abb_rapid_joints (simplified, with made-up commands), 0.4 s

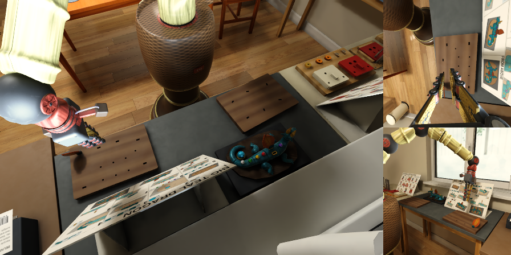R joints 50 40 11 73 -10 68 56, 416 -532 182, -26 7 -96, 94 -19 -27, 15. Torso joints 195. Camera 806 -441 694, -43 27 -86, 56 83 -2
MoveAbsJ [50.4,40.2,11.5,72.7,-9.6,68.3,55.9], v10, fine, tool0;
g_MoveTo 15.0;
Set_torso [194.7];

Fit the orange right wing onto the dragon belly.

MoveAbsJ [56.7,52.4,8.0,59.3,-14.2,75.0,50.7], v300, fine, tool0;
